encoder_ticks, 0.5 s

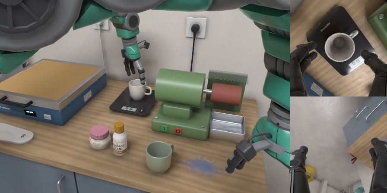R joints 27 5 5 20 -10 28 -95, 468 -489 203, 0 0 -100, 39 92 0, 126, tips 0 -75 146, 12 74 147, -12 74 147. L joints -7 18 2 7 1 30 74, 809 143 120, 16 -6 -99, -34 -94 0, 92, tips 0 55 145, 12 -54 147, -12 -54 147. Camera 111 -533 550, 65 59 -48, 67 -74 0
2350,2106,2107,2276,1932,2369,964,126,0,-75,146,12,74,147,-12,74,147,1966,2256,2071,2124,2054,2385,2889,92,0,55,145,12,-54,147,-12,-54,147

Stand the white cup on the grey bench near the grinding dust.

2350,2106,2107,2276,1932,2369,964,126,0,-75,146,12,74,147,-12,74,147,1965,2256,2071,2147,2054,2354,2889,87,0,51,145,12,-51,147,-12,-51,147
